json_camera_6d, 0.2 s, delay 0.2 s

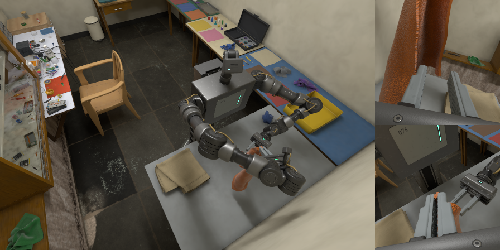R 348 115 835, -11 -43 90, 99 -9 8, 4. L 370 153 1050, -74 55 -38, -67 -62 41, 30. Base. Camera 2038, 1 -56 -83
{"right": {"position": [0.348, 0.115, 0.835], "rotation": [-0.051, -0.897, -0.439, 0.992, -0.094, 0.078], "gripper": 0.004}, "left": {"position": [0.370, 0.153, 1.050], "rotation": [0.010, -0.564, -0.826, -0.671, -0.616, 0.413], "gripper": 0.030}, "base": [0.000, 0.000, 0.000]}

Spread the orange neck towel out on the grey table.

{"right": {"position": [0.348, 0.115, 0.835], "rotation": [-0.052, -0.897, -0.439, 0.992, -0.097, 0.080], "gripper": 0.000}, "left": {"position": [0.335, 0.179, 1.032], "rotation": [0.010, -0.564, -0.826, -0.672, -0.615, 0.412], "gripper": 0.030}, "base": [0.000, 0.000, 0.000]}
